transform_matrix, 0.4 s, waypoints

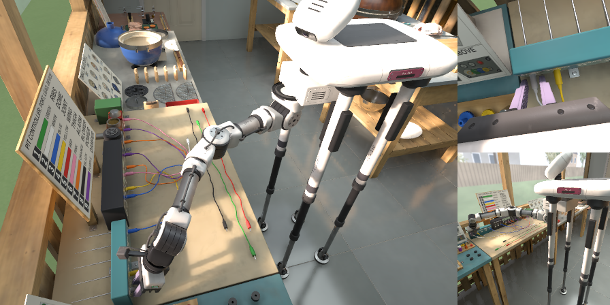R 865 456 55, 48 1 -88, 1 -100 0, 23. Base. Camera 766 849 882, -25 -70 -67, -96 29 5
matrix: 0.879 0.012 0.476 0.865 0.010 -1.000 0.007 0.456 0.476 -0.001 -0.879 0.055; gripper: 0.023
base: 0.000 0.000 0.000

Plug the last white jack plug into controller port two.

matrix: 0.880 0.009 0.474 0.852 0.008 -1.000 0.005 0.455 0.474 0.000 -0.880 0.075
